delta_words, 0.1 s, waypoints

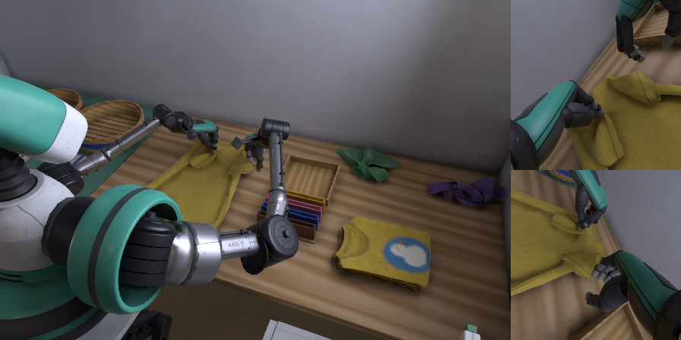R -28 778 949, -1 100 3, -40 -4 92, 34, tips 15 22 124, 21 71 126, 4 71 125, -12 72 122, -27 74 109. L -170 790 1040, 11 99 8, -77 14 -63, 0, tips 12 -53 121, 22 -48 125, 1 -50 127, -13 -47 122, -28 -49 110. Base. Camera 1680, -2 65 76, 100 3 0

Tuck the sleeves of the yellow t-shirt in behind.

R down 1 away 1 tipaway 0 open 1t500500500m500499499r500501500l500500500 L right 3 down 10 near 1 tipaway 0t507475485i497518491m504512493l500500500 B500500500
